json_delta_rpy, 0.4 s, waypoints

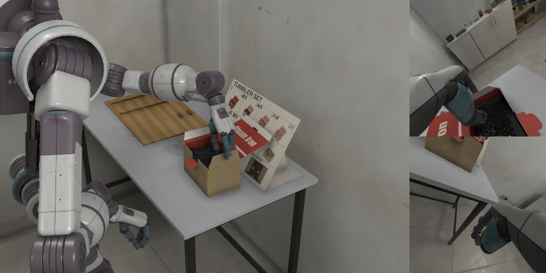R 170 -195 683, 1 -1 -100, 90 -43 1, 0, tips 19 55 149, 33 61 153, 5 61 153. L 550 -140 898, 0 -1 -100, 2 100 -1, 31, tips 22 -22 154, 22 -93 154, 9 -54 93. Base. Camera -301 -1492 1926, 43 74 -52, 86 -51 -1

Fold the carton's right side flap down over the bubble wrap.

{"right": {"position": {"x": 0.5, "y": 0.1, "z": 0.2}, "thumb": {"thumb_x": 0.0, "thumb_y": -7.7, "thumb_z": 1.7}, "index": {"index_x": -1.4, "index_y": 4.4, "index_z": 1.9}, "middle": {"middle_x": 0.3, "middle_y": 2.3, "middle_z": 0.8}}, "left": {"position": {"x": 1.4, "y": 25.2, "z": -23.6}, "rotation": {"roll": 0.1, "pitch": 0.2, "yaw": 0.0}, "thumb": {"thumb_x": -0.1, "thumb_y": -0.3, "thumb_z": 0.0}, "index": {"index_x": -0.1, "index_y": 0.2, "index_z": 0.0}, "middle": {"middle_x": 0.0, "middle_y": -0.6, "middle_z": 0.7}}, "base": {"forward": 0.0, "left": 0.1, "turn_left": 0.0}}
